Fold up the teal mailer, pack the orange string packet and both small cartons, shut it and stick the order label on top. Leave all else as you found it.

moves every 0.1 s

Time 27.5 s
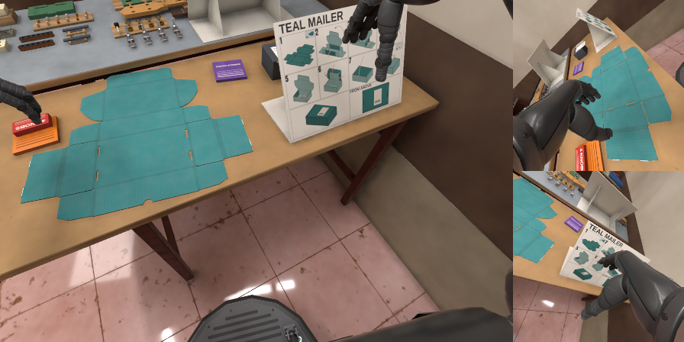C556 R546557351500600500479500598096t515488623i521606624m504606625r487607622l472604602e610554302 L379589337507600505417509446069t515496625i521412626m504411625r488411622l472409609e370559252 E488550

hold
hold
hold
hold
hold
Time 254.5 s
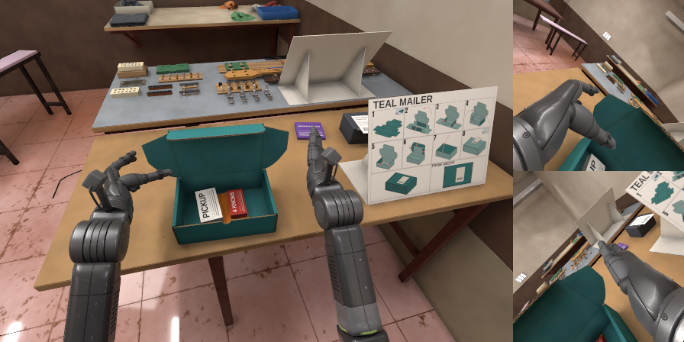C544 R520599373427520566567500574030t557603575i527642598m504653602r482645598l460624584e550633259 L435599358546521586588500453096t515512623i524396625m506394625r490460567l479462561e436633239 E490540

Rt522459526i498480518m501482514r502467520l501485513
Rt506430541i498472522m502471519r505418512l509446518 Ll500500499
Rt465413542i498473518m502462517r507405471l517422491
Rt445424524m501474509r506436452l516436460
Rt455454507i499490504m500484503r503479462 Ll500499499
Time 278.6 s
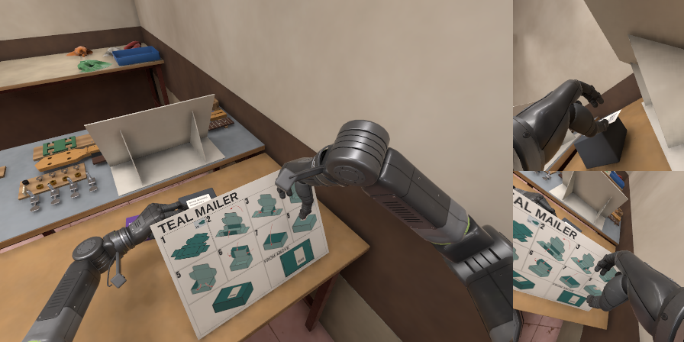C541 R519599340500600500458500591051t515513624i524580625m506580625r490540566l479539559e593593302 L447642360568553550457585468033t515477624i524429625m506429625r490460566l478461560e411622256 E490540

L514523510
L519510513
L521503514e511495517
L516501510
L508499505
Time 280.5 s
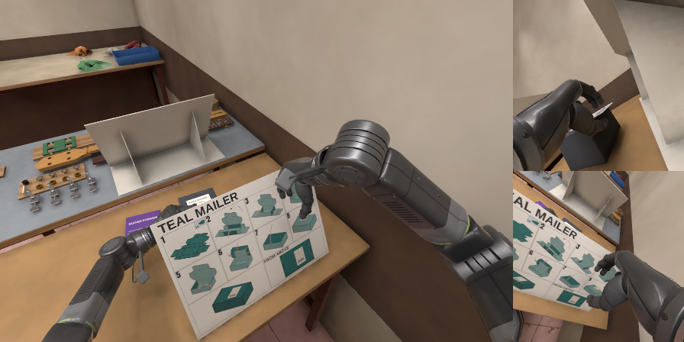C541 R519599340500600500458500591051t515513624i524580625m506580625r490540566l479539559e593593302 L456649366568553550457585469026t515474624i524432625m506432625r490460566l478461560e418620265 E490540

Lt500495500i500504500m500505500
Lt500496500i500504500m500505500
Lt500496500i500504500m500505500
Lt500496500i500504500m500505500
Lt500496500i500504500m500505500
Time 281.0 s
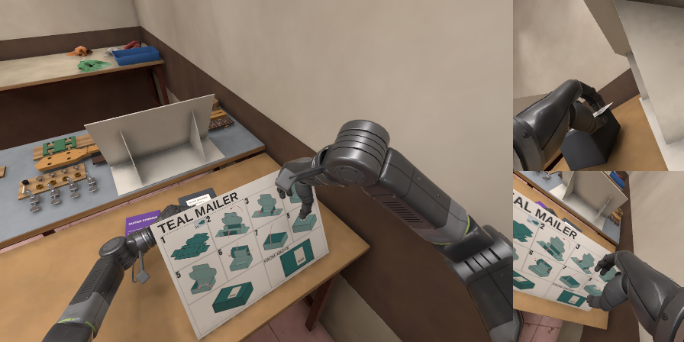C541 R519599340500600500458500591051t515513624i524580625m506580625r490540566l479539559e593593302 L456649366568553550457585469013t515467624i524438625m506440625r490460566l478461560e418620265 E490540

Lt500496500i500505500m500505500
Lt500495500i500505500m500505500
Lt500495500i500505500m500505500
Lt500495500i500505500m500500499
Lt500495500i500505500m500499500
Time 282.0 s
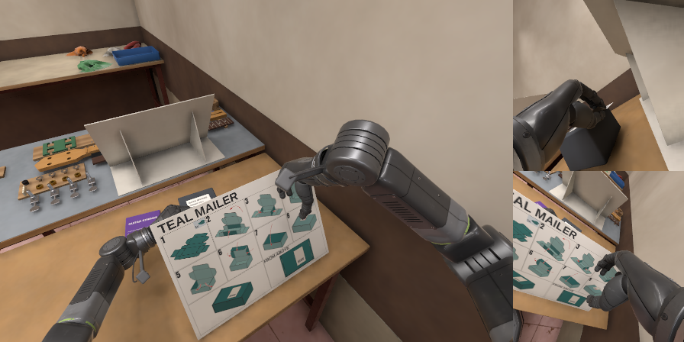C541 R519599340500600500458500591051t515513624i524580625m506580625r490540566l479539559e593593302 L456648366568553551457585469000t515457623i524447625m506445626r490460564l479461557e418620265 E490540

Lm499513494r500500497l501500497
Lr500500497
Lr500500497l500500498
Lr500500497l500500498
L498495501
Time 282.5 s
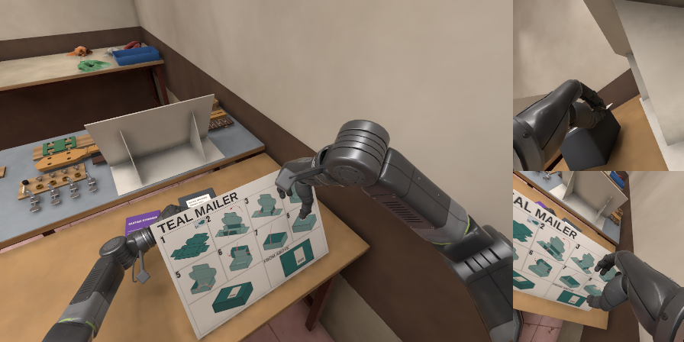C541 R519599340500600500458500591051t515513624i524580625m506580625r490540566l479539559e593593302 L456648366568553551457585469000t515457623i524447625m507445626r491460559l479461554e418620265 E490540

L496484505
L494473508r499499498l500499499
L493468511
L493469512
L494469510r500499499l500499499
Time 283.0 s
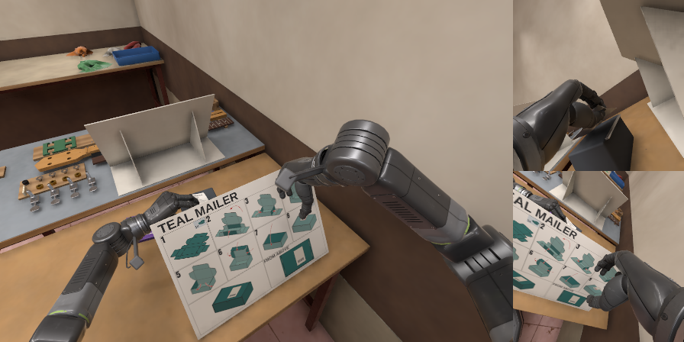C541 R519599340500600500458500591051t515513624i524580625m506580625r490540566l479539559e593593302 L454637370568553550457585469000t516457623i524447625m507447626r490459557l479460552e415618267 E490540

L495466507500500500500
L495461504e484492500
L489461495497498503500t501483492r500498499l500499499
L475469479493494507500
L465477465490491510500
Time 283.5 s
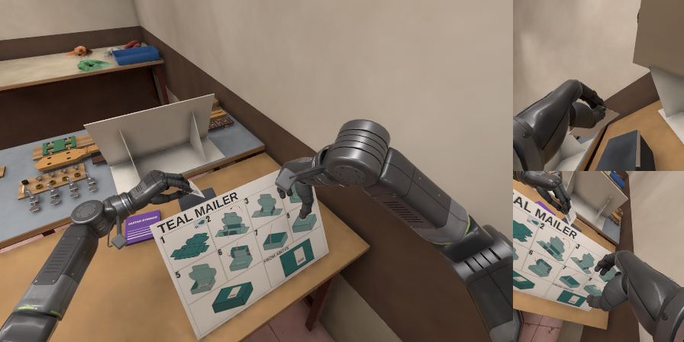C541 R519599340500600500458500591051t515513624i524580625m506580625r490540566l479539559e593593302 L447620369564559550454581463000t516457623i524447625m507447626r490457556l478458551e403615262 E490540

L460481458488490511500
L461483458487490511500e442467456
L462485459487490511500e445457458
L462485460487490511500
L461485459487490512500
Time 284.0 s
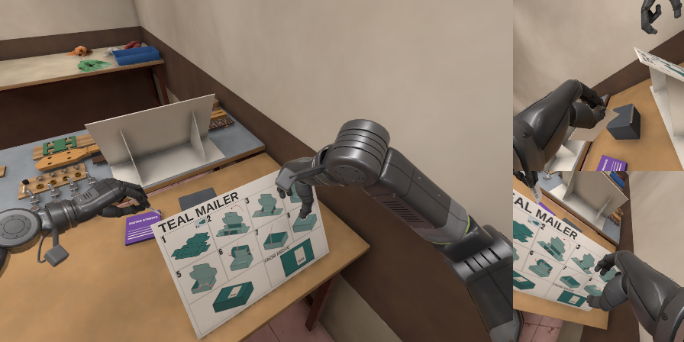C541 R519599340500600500458500591051t515513624i524580625m506580625r490540566l479539559e594593302 L426613348540580544449560438000t516457623i524447625m507447625r490457556l478458550e375597239 E490540

L461485460487490512500
L461485460487490511500
L468487467489492509500
L483492482494496505500
L496498495498499502500
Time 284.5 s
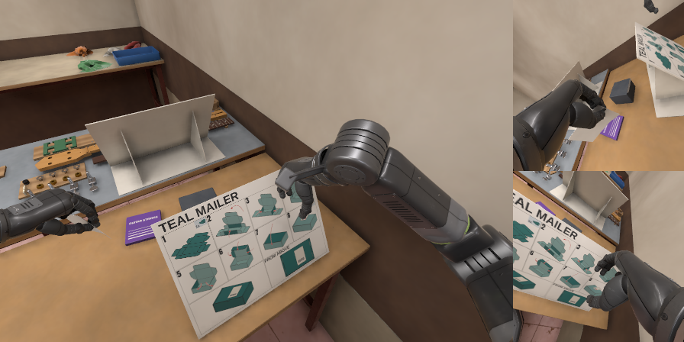C541 R519599340500600500458500591051t515513624i524580625m506580625r490540566l479539559e594593303 L409607331520592533451538422000t516457623i524447625m507447625r490457556l478458550e364574224 E490540

hold
hold
hold
hold
L502498500
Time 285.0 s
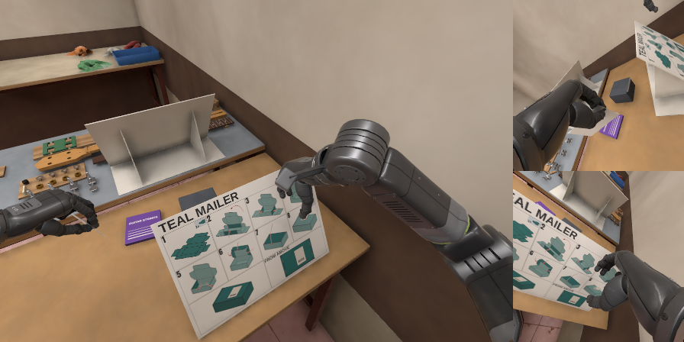C541 R519599340500600500458500591051t515513624i524580625m506580625r490540566l479539559e594593302 L409607331520593532451538421000t516457623i524447625m507447625r490457556l478458550e364574224 E490540

hold
L502499500
hold
hold
hold
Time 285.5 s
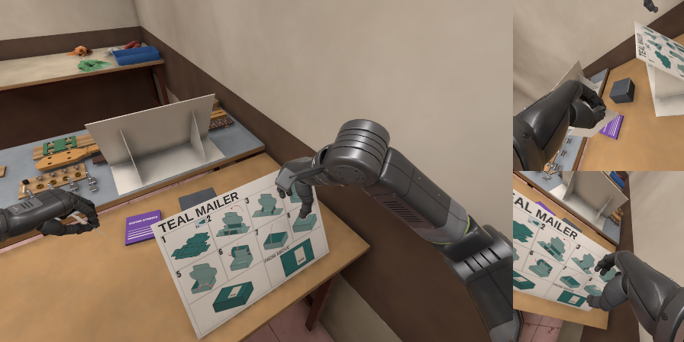C541 R519599340500600500458500591051t515513624i524580625m506580625r490540566l479539559e594593302 L409607331520593532451538421000t516457623i524447625m507447625r490457556l478458550e364574224 E490540

B498503502
B493509505
B486516509
B480523512
Lt501483493m498511493 B475530517
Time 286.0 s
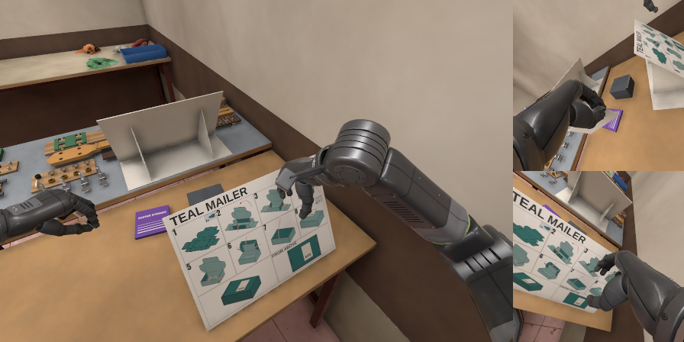C541 R519599339500600499458500591051t515513624i524580625m506580625r490540566l479539559e591593300 L409607330519593532451537421000t516457623i524447625m507447625r490457556l478458550e362573220 E490540

B470536520
B466541523
B461545525
Li498510496m502509495 B458549527
B456551529
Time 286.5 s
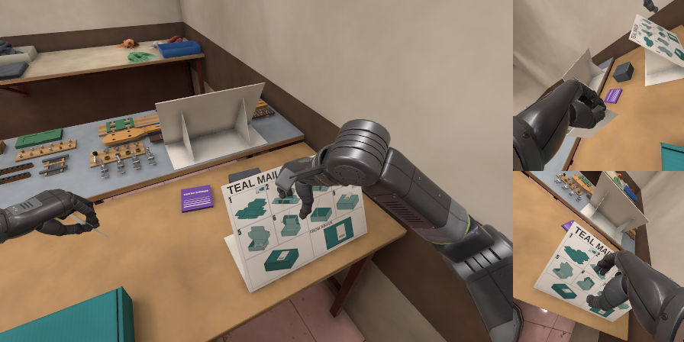C541 R519599340500600500458500591051t515513624i524580625m506580625r490540566l479539559e594593302 L409607331520593532451538421000t515457623i524447625m504448625r490457556l478458550e364574223 E490540

B454554530
B453554531
B453555531
B454553530
B455552529
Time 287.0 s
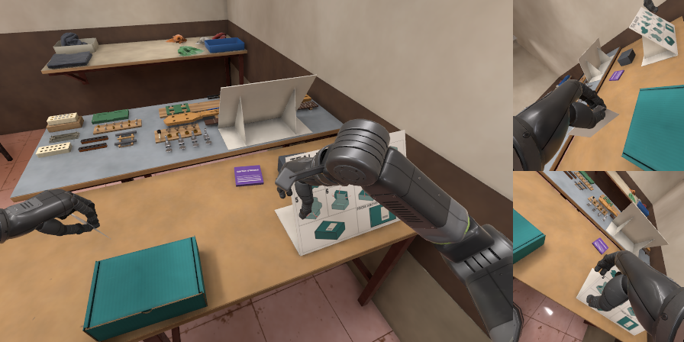C541 R519599340500600500458500591051t515513624i524580625m506580625r490540566l479539559e594593303 L409607331520593532451538421000t516457623i524447625m506448625r490457556l478458550e364574224 E490540

B458549528
B461545526
B464542524
B469537521
B474531517
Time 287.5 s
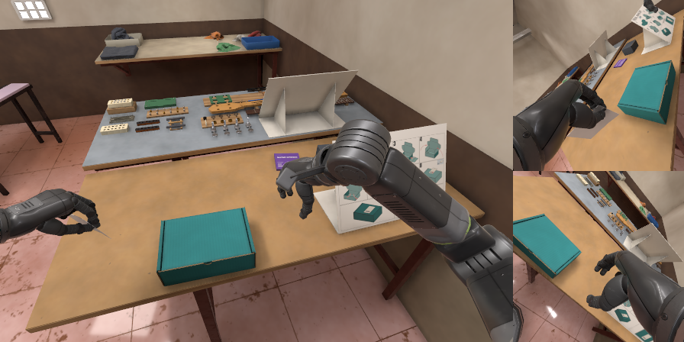C541 R520598340500600500458500591051t515513624i524580625m506580625r490540566l479539559e594593303 L410607331520593532451538422000t516457623i524447625m506448625r490457556l478458550e364574225 E490540

B479525513
B485518510
B491511507
Lt500483493
hold
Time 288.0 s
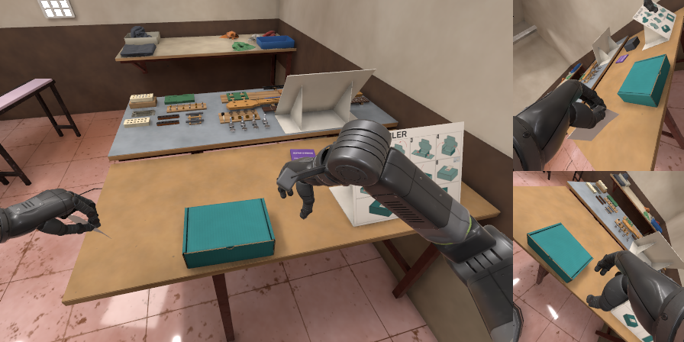C541 R520598340500600500458500591051t515513624i524580625m506580625r490540566l479539559e595593303 L410607332520592533451538422000t516458623i524447625m506448625r490457556l478458550e365574225 E490540

hold
hold
hold
hold
hold
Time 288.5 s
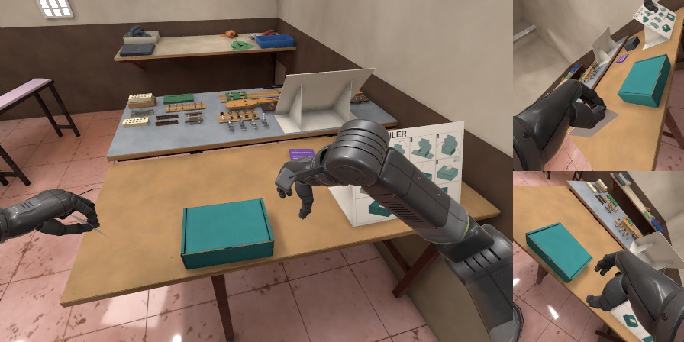C541 R519599340500600500458500591051t515513624i524580625m506580625r490540566l479539559e594593303 L409607331520593532451538421000t516458624i524447625m506448625r490457556l478458550e364574224 E490540

hold
hold
R498506507500495500500 L522503506504506496500
R495513513499490499500 L541506513507512491500
R494517517498488498500 L552509517509515488500
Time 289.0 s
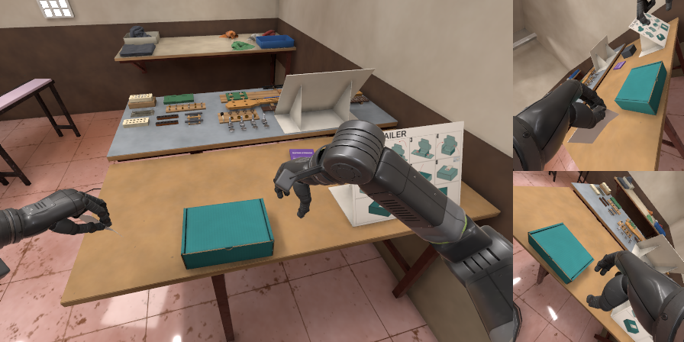C541 R518601343501600499452501588051t515513624i524580625m506580625r490540566l479539559e594594303 L417609334528590535447544428000t516458624i524447625m506448625r490457556l478458550e366581228 E490540

R493517517499488499500 L552508518509515488500
R493516517499488499500 L552509516509514489500
R494516516499487499500 L552508516509514489500
R494516516499487499500 L552508515509515489500
R493516515499488499500 L551508516510515488500
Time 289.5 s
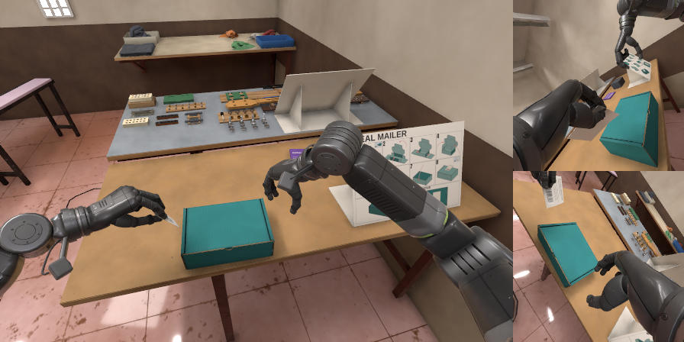C541 R514610351504600497433505574051t515513624i524580625m506580625r490540566l479539559e591595303 L445613343554575537442566451000t516458624i524447625m506448625r490457556l478458550e381604242 E490540

R493516516499488499500 L551509517510514488500e544533532
R493516516499488499500 L551509517509514489500
R493516516499488499500 L551509516509514489500
R493515515500488499500 L547512515508513490500
R493515515500488499500 L532520510506509493500
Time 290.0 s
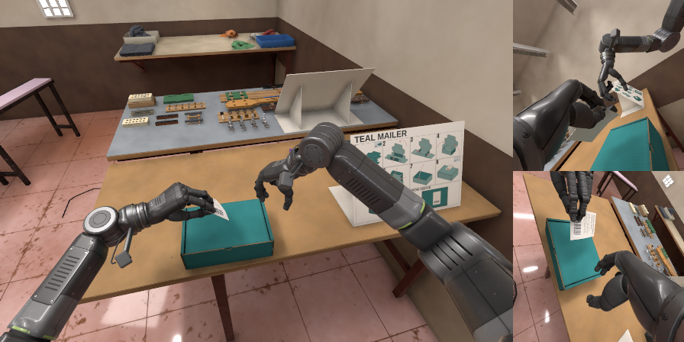C541 R510619360507600496419508558051t515513624i524580625m506580625r490540566l479539559e585596305 L471618351577556531449583477000t516458624i524447625m506448625r490457556l478458550e406618259 E490540

R492515515499488498500 L516528504503504497500
R492515515499487498500 L503532500501501499500
R492515514499487499500 L499531498
R492516515499488499500 L498529498
R493516516499488499500 L499527498e506501502
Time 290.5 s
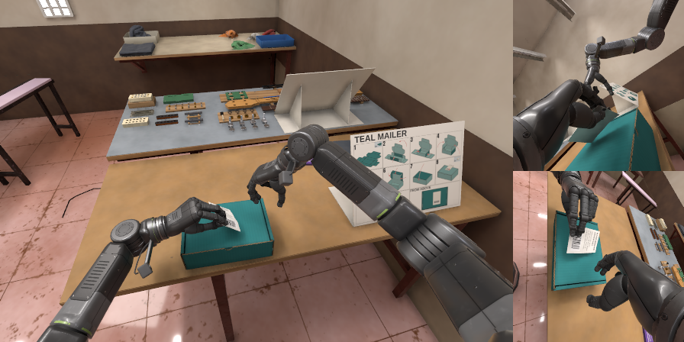C541 R507628368511599495408512538051t515513624i524580625m506580625r490540566l479539559e576595310 L475633352580553529451585482000t516458624i524447625m506448625r490457556l478458550e415621261 E490540

R493515516500488499500 L498525499
R493514514500489498500 L496523498
R495508508500493499500 L497514498
R498502502
hold
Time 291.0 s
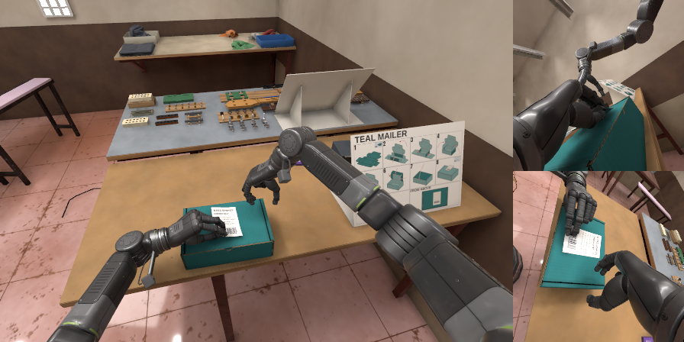C541 R504634374513599496404514524052t515513624i524580625m506580625r490540566l479539559e568593313 L474643352580553529450585481000t516458624i524447625m506448625r490457556l478458550e418622262 E490540

hold
hold
Lt499484493i497510495m499509495
hold
R499498499 L499499500
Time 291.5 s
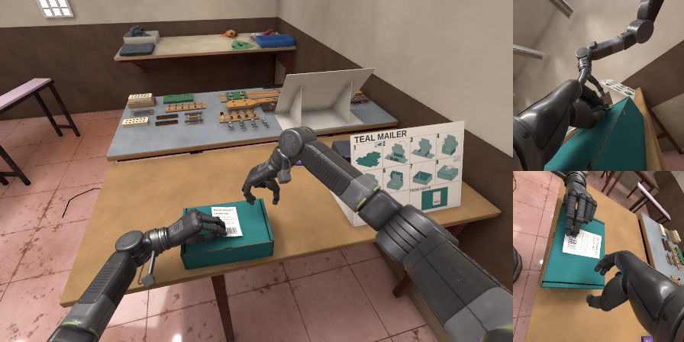C541 R504634374513599497404514524052t515513624i524580625m506580625r490540566l479539559e568593313 L474643352580553529450585481000t515458623i523447625m506448625r490457556l478458550e417622262 E490540

R499498499
hold
hold
R484502496
R468505494
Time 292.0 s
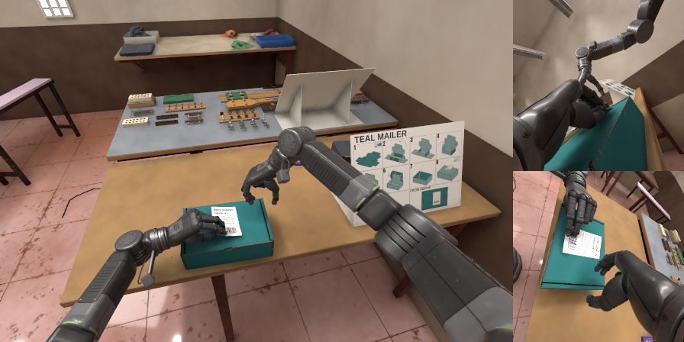C541 R503634374513599496404514524052t515513624i524580625m506580625r490540566l479539559e567593313 L474643352580553529450585481000t515458623i523447625m506448625r490457556l478458550e417621262 E490540

R459507492
R461507492
R467510493
R476512494
R488514497
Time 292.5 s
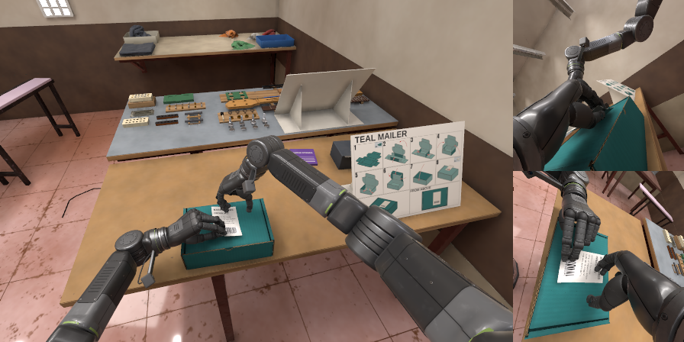C541 R484639370513599496404514524052t515513624i524580625m506580625r490540566l479539559e554595313 L474643352580553529450585481000t515458623i523447625m506448625r490457556l478458550e418621262 E490540

R496514498
R501509499
hold
hold
Rm501501500 Lt500492497i499505498m500504498
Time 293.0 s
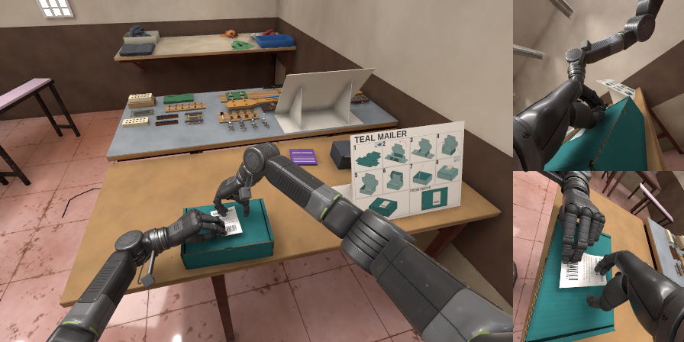C541 R483643370513599497404513524051t515513624i524580625m506580625r490540566l479539559e553596313 L474643352580553529450585481000t515458623i523447625m506448625r490457556l478458550e418622262 E490540

Lt500501500i500501500m500501500
Ri500501500 Li500499500m500499500
Lt500501500i500498500m500498500
Lt500502500i500497500m500497500
Lt500503500i500497500m500497500
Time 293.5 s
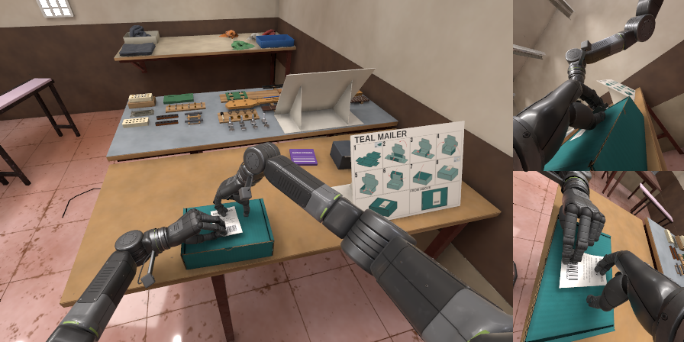C541 R483643370513599497404513524051t515513624i524580625m507580625r490540566l479539559e553596313 L474643352580553529450585481001t515460624i523444625m506445625r490457556l478458550e418622263 E490540

Lt500509500i500494500m500492500r500502504l500501503
Ri500502500m500500501 Lt500510500
Lt499510500i501496500r500502507l501502506
Lt499508501i501498501l501501503
Ri500499500m499500500 Lm500499500r500500504
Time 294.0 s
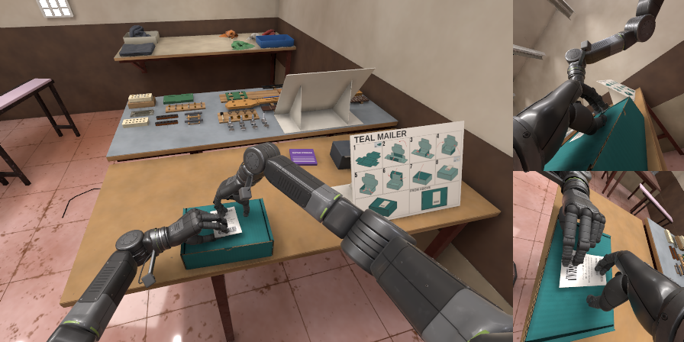C541 R482643370513599497404513524052t515513624i524581625m507581626r490540566l479539559e553596313 L474642352580553529450585482016t515469623i524438625m506438625r490460563l479460556e418621263 E490540

Lr500500502l500500502
Lt499505501r500500502
Lt499505501r500500502
Ll500500502
hold
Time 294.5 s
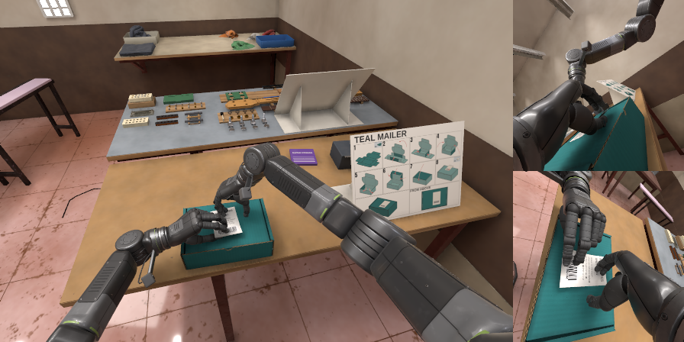C541 R483643370513599497404513524052t515513624i524580625m506580625r490540566l479539559e553596313 L474642352580553529450585482017t515470624i524438626m506437625r490459566l478460559e418621263 E490540

hold
Ll501501501
Rm500500501 L496500497t498505502
L490500495t498504502
L484499493
L482498493
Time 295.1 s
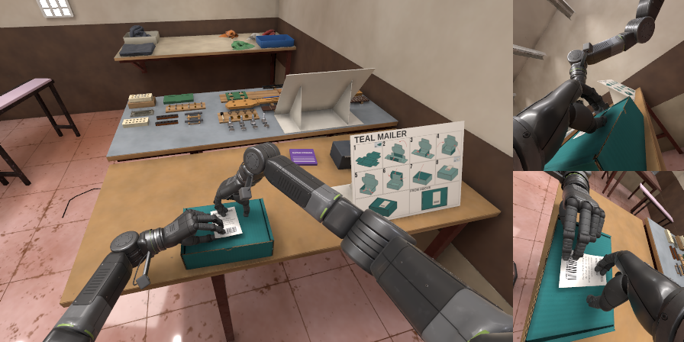C541 R482643370513599497404513524052t515513624i524580625m506580626r490540566l479539559e553596313 L472642351580553529450585481017t514469625i524438626m506437625r490459566l479461560e416622261 E490540

Rm501501500 L483492493
L485483494t500503500
L489481495t501499499
R501500499 L495488497t501496499
hold
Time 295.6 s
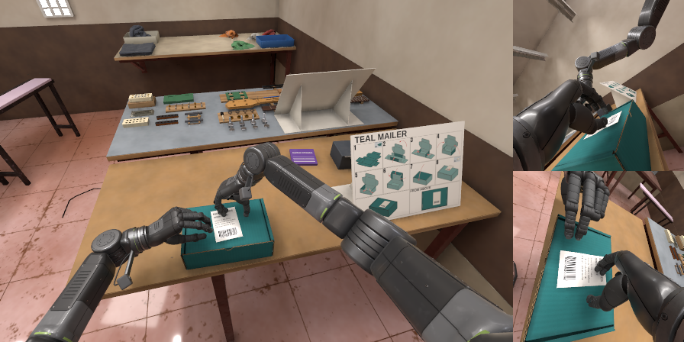C541 R483643370513599497404513524052t515513624i524580625m507580625r490540566l479539559e553596313 L464637348579553529450585481019t514472625i524438626m506437625r490459566l479461560e410621258 E490540

hold
hold
Rm500501500
hold
L501499499
Rm499501501
hold
L501499499
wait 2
R502489500 L504496503496499510500
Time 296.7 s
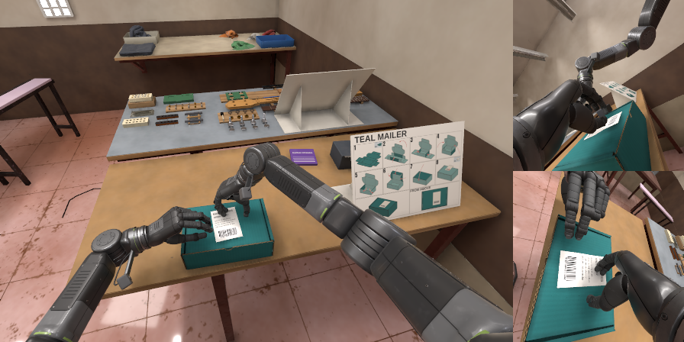C541 R483643370513599497404513524051t515513624i524580625m506580625r490540566l479539559e553596313 L464636348580553529450585481017t515469625i524438626m506437625r490459566l479461560e411621258 E490540

R504479500 L508493507492498521500e476483506
R514476502 L509490509490497525500
R525482503m500500499 L509492508490495525500
R533487505 L510494509489492524500
R535489505 L511495509488490522500
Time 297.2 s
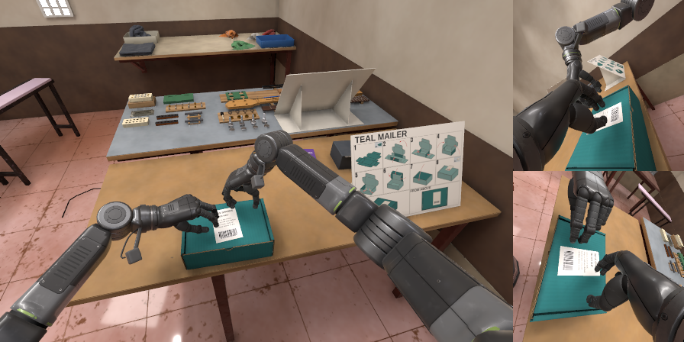C541 R491635372513599497404514524052t515513624i524580625m506581625r490540566l479539559e560594314 L468635353550584522424554464017t515469625i524438626m506437625r490459566l479461560e399610264 E490540

R536490505 L511497510488486520500
R536490503500501500500e526495498 L511499510489483518500
R536491499500503500500 L511501509489479515500
R536492494501506501500 L510502509490477512500
R534495487501510502500 L509503509491476510500
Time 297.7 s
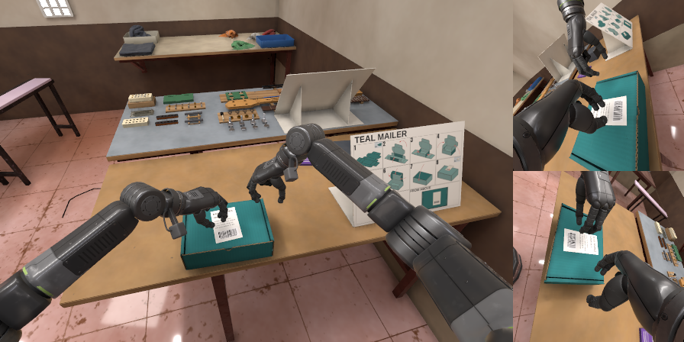C541 R509631372512599497405513528052t515513624i524580625m506581625r490540566l479539559e575593311 L471636357517598512429521433017t515469625i524438626m506437625r490459566l479461560e399600274 E490540

R532497481501513502500 L508503509492475508500
R528499478501514502500 L507504507494474506500
R527499476501515502500 L506504506495472505500
R526499476501516502500 L505504505496472503500
R526499476502516502500 L504504505498473502500
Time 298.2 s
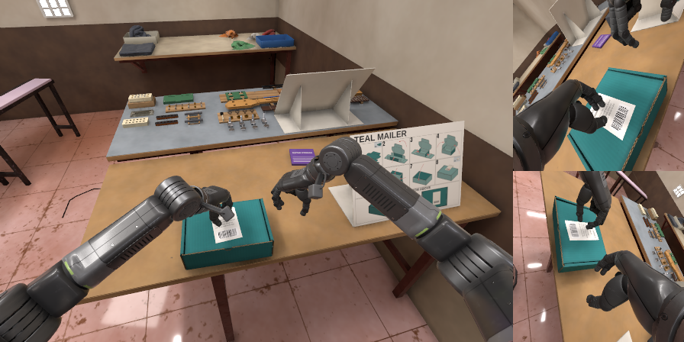C541 R524630362507600497415508552052t515513624i524580625m506581625r490540566l479539559e594597299 L474638361503600505466506406017t515469625i524438626m506437625r490459566l479461560e409602280 E490540

R526500475502515503500 L503505504498472501500
R526499476501515503500 L504505503498472501500
R526499476501515502500 L503506503499473501500
R526499476501516502500 L503507503499474501500
R526499476501515502500 L501511502499480500500
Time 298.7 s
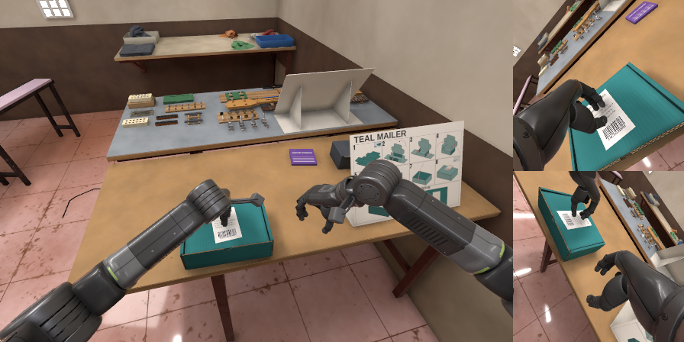C541 R538630350502600499432502573052t515513624i524580625m506581625r490540566l479539559e610596283 L476642364500600503513503401017t515469625i524438626m506437625r490459566l479461560e423607283 E490540

R524499477501514502500 L501514501500488500500
R515499485501509501500 L499511499500495500500
Li500499500e500499501
Lt502500500
hold
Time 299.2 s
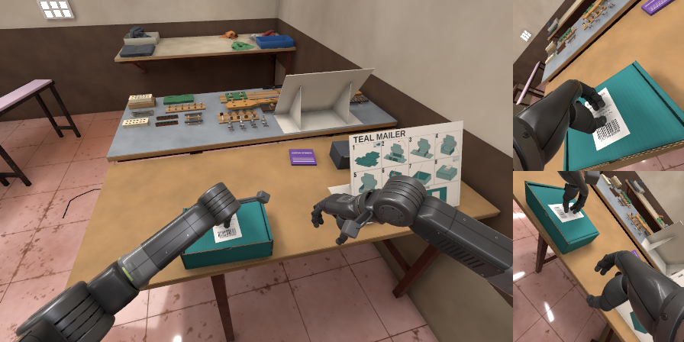C541 R544630345500600500443500582052t515513624i524580625m506581625r490540566l479539559e618593275 L476645365500600503525503403016t513469624i524438626m506437625r490459566l479461560e426607284 E490540

Lt503500500
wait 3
Lt504500500
hold
Lt504499500i499499500
hold
hold
Lt503506500i500492500m500494500
Lt503514500i500484499m500488500
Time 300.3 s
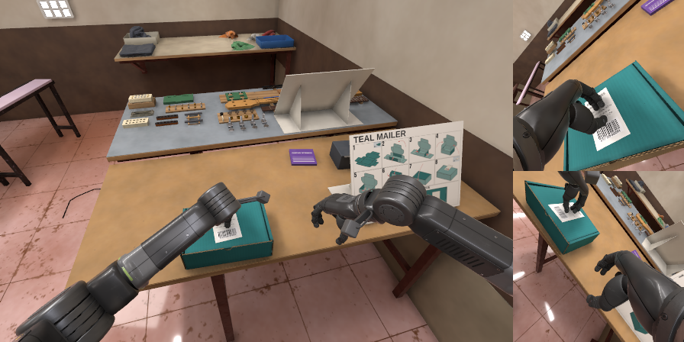C541 R545630345500600500442500582052t515513624i524580625m506581625r490540566l479539559e618593275 L476645365500600503524503403017t516469624i523437625m506436625r490459566l479461560e426607284 E490540

Lt502522500i500477499m500483500
Lt501529499i500472498m500477500
Lt500533498i499472497m500473499
Lt500534496i500482500m500470498
Lt500525495i501496502m500473498
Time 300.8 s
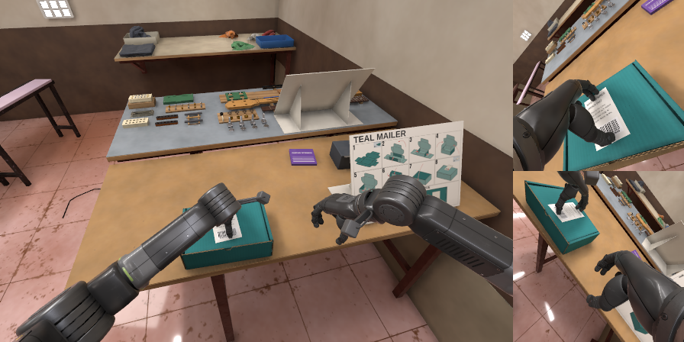C541 R544630345500600500442500582052t515513624i524580625m506581625r490540566l479539559e617593275 L476645365499600503525503403092t518509622i523398623m506406623r490459566l479461560e426607284 E490540

R498499500 Lt498501501i501504503m500480498
Lt497489504m500494500
Lt498487504i500505501m500507502
Lt499490502m500508503
Lt500481503i500510502m500512503r500500498l500499498
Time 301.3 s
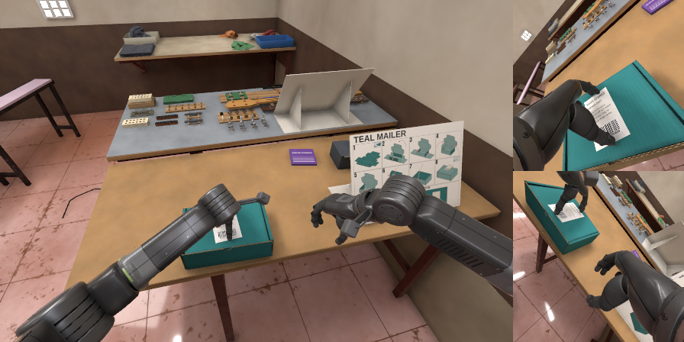C541 R544630345500600500442500582052t515513624i524580625m506581625r490540566l479539559e617593275 L476645365499600503525503403096t515508624i523400625m506392623r490459566l479461560e426607283 E490540

Lt501470502i499515502m500517503r500500497l500500497
Lt501470501i499514502m500518502l501500497
Lt501479500i500509501m500511501r500500497l501500497
R499500500 Lt500493500i501500500m500505500r500500497
Lt500504500i500496499l500500498
